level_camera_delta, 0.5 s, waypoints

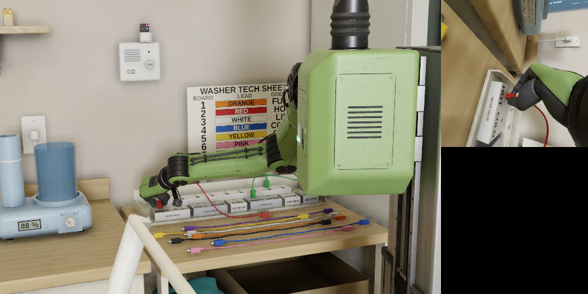R -188 487 1699, 15 63 76, -98 -1 20, 1, tips 17 35 124, 16 58 126, 6 45 63, -10 43 56. Base. Camera 542, 0 19 98, 100 1 0

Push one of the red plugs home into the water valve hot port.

R493467473502502500513t499491500i499508499m500499505r500499505 B500500500
